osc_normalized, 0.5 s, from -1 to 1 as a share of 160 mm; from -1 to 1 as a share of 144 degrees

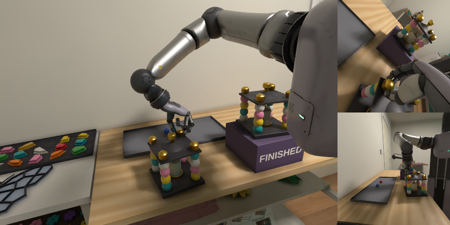R 358 -242 953, 0 -1 -100, -97 -26 0, 16, tips 7 25 104, 20 53 105, 6 54 104, -8 34 50. Base. Camera 255 316 1239, 22 -91 -36, -98 -20 -9

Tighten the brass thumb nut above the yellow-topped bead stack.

[0.000, -0.005, 0.000, -0.002, 0.000, -0.079, 0.99, 0.012, 0.004, -0.002, 0.000, 0.000, 0.000, -0.003, -0.008, 0.001, 0.000, 0.006, -0.008, 0.000, 0.000, 0.000]
